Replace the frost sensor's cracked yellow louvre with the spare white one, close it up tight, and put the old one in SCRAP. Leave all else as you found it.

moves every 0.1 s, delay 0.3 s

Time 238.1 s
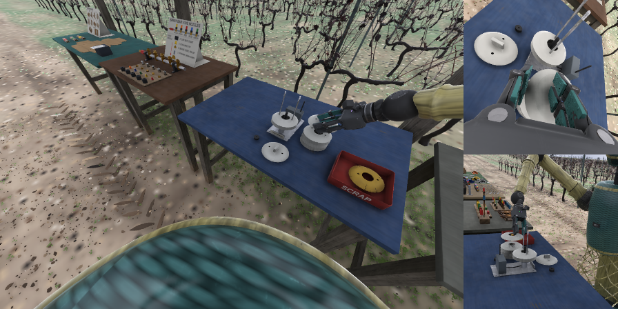C550 R596600379451569554556477580043e649495251

R473462516500506499500e465471505
R464472521500506500500e462474515
R458484525500505500500e462480524
R456493526500505500500
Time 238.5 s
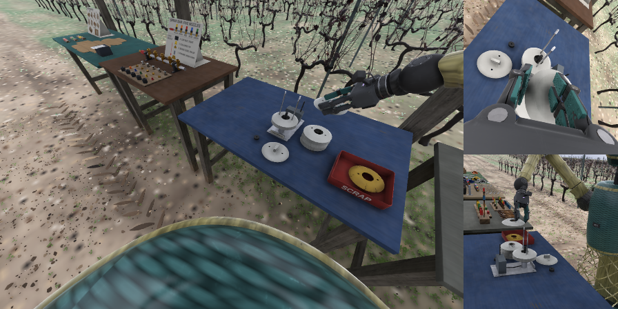C550 R592579382455569557562478575043e637481246

R456498526501505500500
R458499525501504500500
R465499520501503500500
R476500514
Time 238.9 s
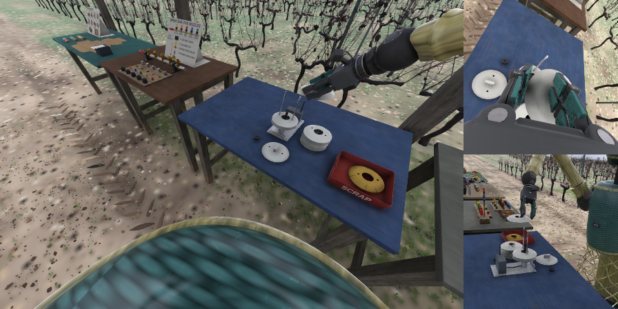C550 R576571392460570560568478570043e620472255

R486500508501501501500
R493500504500501501500
R497500501500501500500
hold
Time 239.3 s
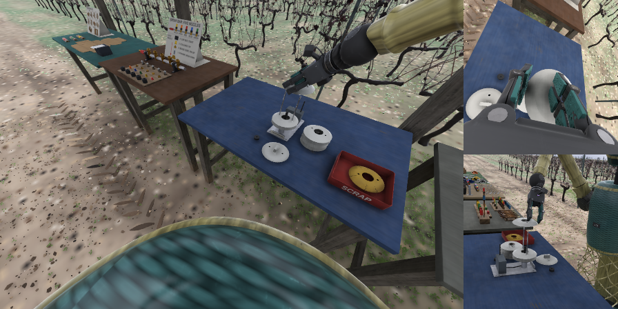C550 R561571400463569562571477567043e607468265

hold
hold
hold
R499499500
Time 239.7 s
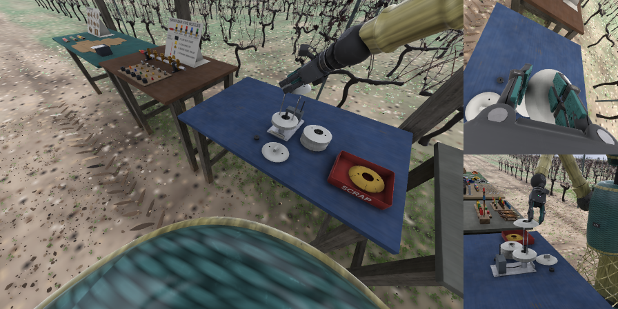C550 R559571401464569563572478566043e606468266

hold
hold
R500508500
R500516500
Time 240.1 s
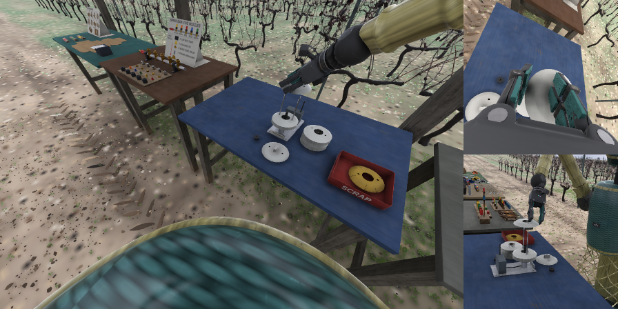C550 R559571401464569563572478566043e605468266

R500519500
R500516500
R500517499
R500521500
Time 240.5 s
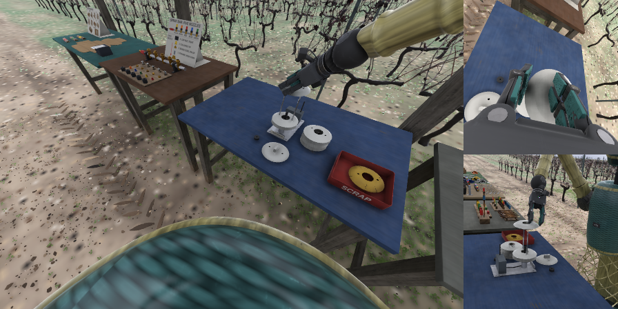C550 R559574401464569563572477566043e607470268

R500530500
R500538500
R500542500
R500542500
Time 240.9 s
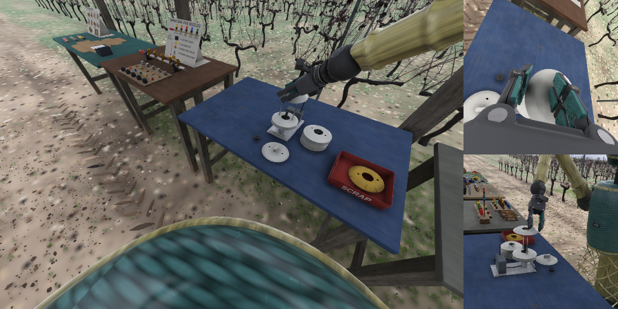C550 R559582402464569563572477566043e610473272

R500535499
R500527499
R500516499
R499509500
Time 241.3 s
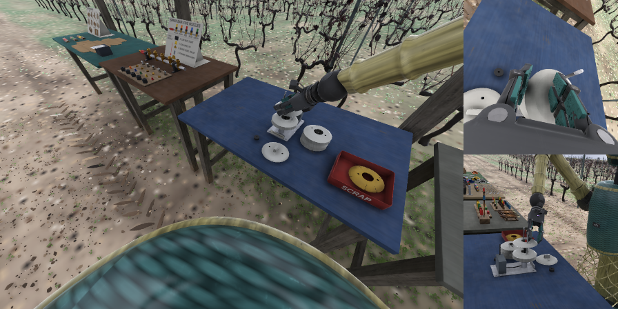C550 R559599402464569563572477566043e617483281

R499503500
hold
R500500500
hold
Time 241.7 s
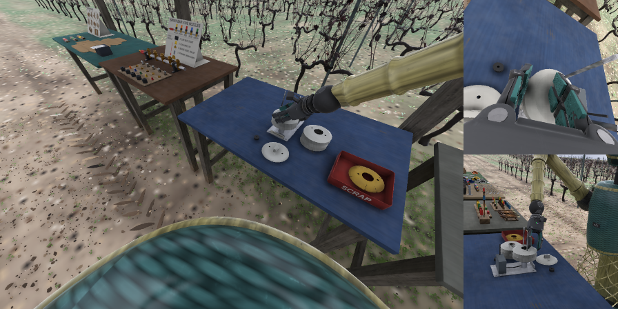C550 R559608401464569563572478566043e620489285

hold
R500500500500500500510
R500500500500500500507
hold
hold
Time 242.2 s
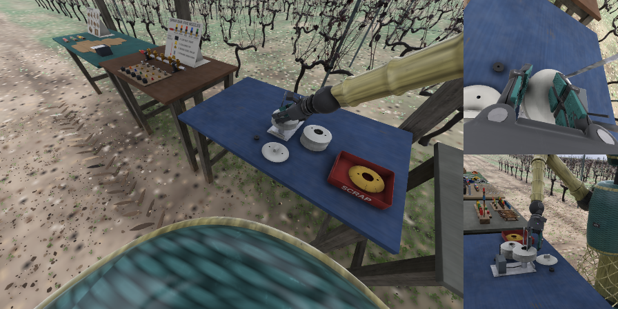C550 R559608401464569563572478566043e620489285

R498495499
R496487497
R490482491
R484484485
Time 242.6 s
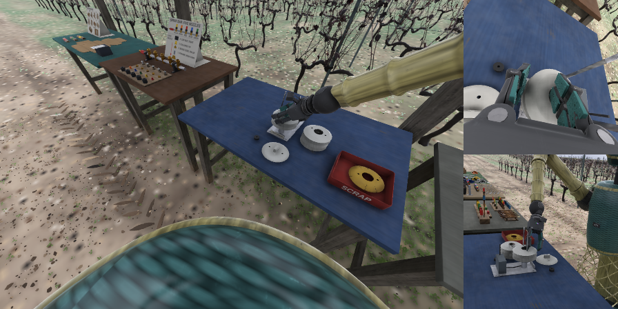C550 R559608401464569563572478566050e621489285

R487485484500500500503
R500481489500501500500
R515473492500502500500
R525464492500503500500
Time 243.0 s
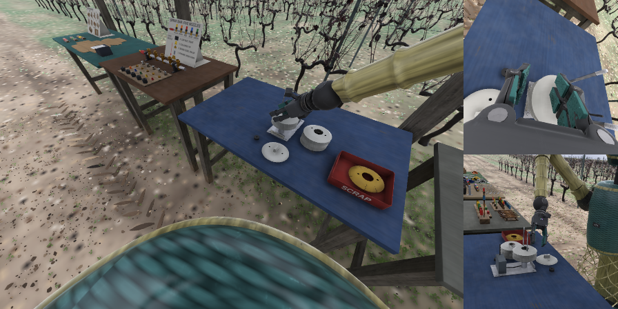C550 R554601397464569563572477566050e617483281

R530464491500504500500
R534474491500504500500
R538490490499504500500
R544506489499504500500
